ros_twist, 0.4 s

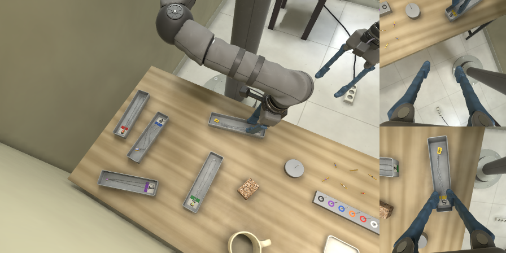R 563 -144 40, -9 -21 -97, -93 37 0, 20. L 501 108 136, 13 -33 -93, -94 -35 0, 70. Camera 874 -354 772, -43 0 -90, 14 99 -7

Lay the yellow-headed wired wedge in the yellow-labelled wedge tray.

right_twist: {linear: {x: -0.010, y: 0.000, z: 0.053}, angular: {x: 0.00, y: 0.00, z: 0.00}}
right_gripper: {position: 0.059}
left_twist: {linear: {x: 0.000, y: 0.000, z: 0.000}, angular: {x: 0.00, y: 0.00, z: 0.00}}
left_gripper: {position: 0.070}
